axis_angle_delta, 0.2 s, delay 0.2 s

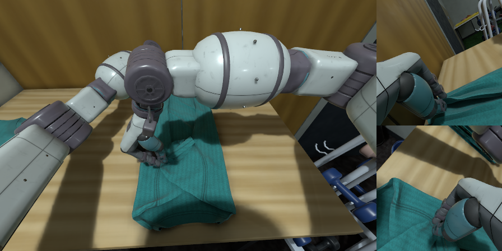R 515 69 54, 0 -41 -91, 9 91 -41, 0, tips 21 46 154, 30 64 155, 6 61 155. L 966 -73 43, 5 -40 -91, -24 88 -40, 1, tips 21 -43 154, 30 -62 155, 6 -66 155. Base. Head -3 44. Camera 260 -4 433, 72 -4 -70, -5 -100 0

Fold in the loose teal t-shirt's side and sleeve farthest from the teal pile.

right position: -0.2 0.1 -0.8; rotation: -0.98 -0.21 0.00 0.9; thumb: 0.1 1.8 -0.6; index: -0.1 -1.2 -0.5; middle: 0.0 -0.4 -0.2
left position: 0.6 0.3 -0.2; rotation: -1.00 0.03 -0.08 0.8; gripper: 0.0; thumb: 0.2 -1.6 -0.5; index: -0.1 1.0 -0.4; middle: 0.0 0.5 -0.2
base: 0.0 0.0 0.0
